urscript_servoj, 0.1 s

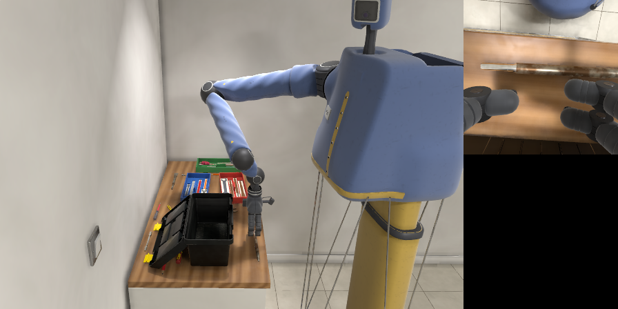R joints 77 37 -124 132 -63 -35 97, 393 -172 65, 0 0 -100, 12 99 0, 41, tips 0 -32 159, 15 31 160, -15 31 161. Torso joints 904. Base. Camera 718 1294 1061, -14 -91 -39, -99 15 1
servoj([1.3512, 0.6464, -2.1728, 2.3125, -1.1021, -0.6191, 1.6931])
rq_move(187)
set_thumb([0.000, -0.032, 0.159])
set_index([0.015, 0.031, 0.160])
set_middle([-0.015, 0.031, 0.161])
set_torso([0.904])
set_base([0.000, 0.000, 0.0000])

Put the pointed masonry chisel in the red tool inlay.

servoj([1.3510, 0.6428, -2.1730, 2.3126, -1.1020, -0.6190, 1.6661])
rq_move(193)
set_thumb([0.000, -0.028, 0.159])
set_index([0.015, 0.027, 0.160])
set_middle([-0.015, 0.026, 0.160])
set_base([0.000, 0.000, -0.0002])
